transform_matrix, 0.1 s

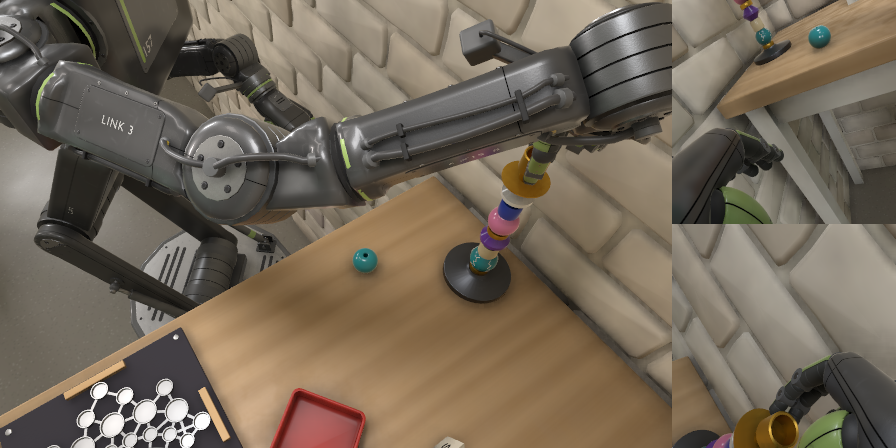R 622 -238 1163, -1 -1 -100, 39 92 -1, 24, tips 15 26 124, 23 66 125, 6 65 124, -10 41 57, -21 41 52. L 289 -7 862, 16 -28 -95, -87 41 -27, 96, tips 15 12 123, 21 -106 124, 4 -106 125, -13 -107 122, -28 -104 102. Base. Camera 434 -613 1553, -6 56 -83, 99 11 1
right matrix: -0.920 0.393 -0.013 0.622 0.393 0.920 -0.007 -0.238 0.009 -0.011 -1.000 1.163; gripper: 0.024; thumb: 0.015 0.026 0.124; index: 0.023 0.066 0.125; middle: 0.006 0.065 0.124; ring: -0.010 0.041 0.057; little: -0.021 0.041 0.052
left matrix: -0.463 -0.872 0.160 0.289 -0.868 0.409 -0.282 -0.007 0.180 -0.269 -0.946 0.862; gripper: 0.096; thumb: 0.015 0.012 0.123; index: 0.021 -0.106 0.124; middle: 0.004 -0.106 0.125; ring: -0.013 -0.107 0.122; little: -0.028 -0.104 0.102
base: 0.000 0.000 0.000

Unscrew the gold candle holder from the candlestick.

right matrix: -0.851 0.524 -0.015 0.622 0.525 0.851 -0.004 -0.237 0.010 -0.012 -1.000 1.165; gripper: 0.029; thumb: 0.015 0.023 0.124; index: 0.023 0.070 0.125; middle: 0.006 0.069 0.124; ring: -0.010 0.040 0.058; little: -0.021 0.041 0.053
left matrix: -0.463 -0.872 0.160 0.289 -0.868 0.409 -0.282 -0.007 0.180 -0.270 -0.946 0.862
